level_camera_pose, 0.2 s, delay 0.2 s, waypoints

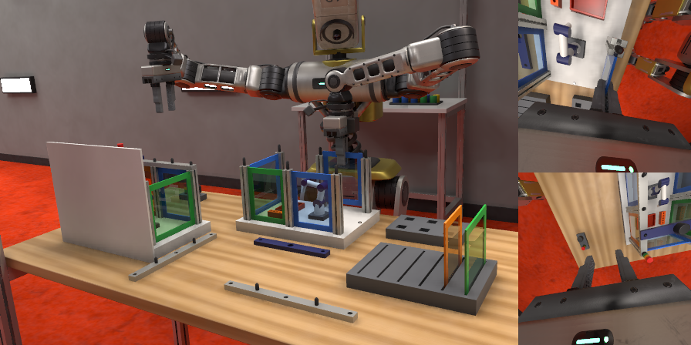R -280 161 1500, 0 100 0, -56 0 -83, 39. L 197 314 1341, 0 100 0, 56 0 83, 2. Base. Camera 477, -2 24 97, 100 7 0
R430540625500600500444500417039 L549578585500600500556500583002 B500500500

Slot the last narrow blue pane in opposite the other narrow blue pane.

R430540625499600500444500417040 L549582585500600500555500583000 B499500500
